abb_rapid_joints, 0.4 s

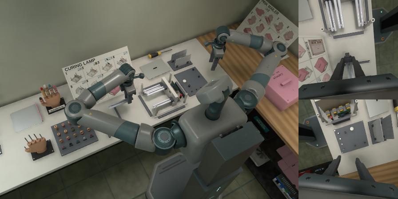R joints 96 68 -78 125 -78 103 -5, 459 -360 189, 0 0 -100, 90 -44 0, 60. L joints 95 49 -89 124 -85 92 -15, 495 220 124, 0 -1 -100, -100 2 0, 31. Torso joints 626. Base. Camera -354 589 1464, 49 -30 -82, -47 -88 4
T_ROB_R: MoveAbsJ [96.0,67.7,-78.1,125.3,-78.1,102.9,-5.0], vmax, fine, tool0;
T_ROB_R: g_MoveTo 59.9;
T_ROB_L: MoveAbsJ [95.1,48.8,-89.1,124.3,-84.9,91.5,-15.5], vmax, fine, tool0;
T_ROB_L: g_MoveTo 30.9;
Set_torso [625.6];
Set_base [0.0,0.0,0.0];

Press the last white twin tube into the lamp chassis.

T_ROB_R: MoveAbsJ [96.3,67.7,-77.9,125.2,-77.7,103.2,-5.0], vmax, fine, tool0;
T_ROB_L: MoveAbsJ [96.0,31.1,-88.9,124.1,-83.7,90.3,2.1], vmax, fine, tool0;
T_ROB_L: g_MoveTo 0.3;
Set_torso [622.6];
Set_base [0.0,-0.2,0.0];
